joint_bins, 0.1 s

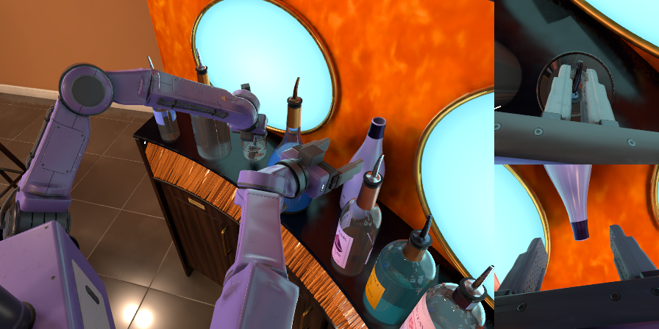R joints 141 8 53 95 -115 -56 123, 647 35 257, 96 16 -21, -16 99 0, 74. L joints 144 17 10 87 -49 -57 -82, 639 376 85, 38 43 -82, 75 -66 0, 16. Torso joints 804. Camera 272 -315 717, 31 65 -70, 87 -48 -5

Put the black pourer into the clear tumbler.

128 128 128 128 128 128 128 200 135 129 131 128 133 119 127 55 128
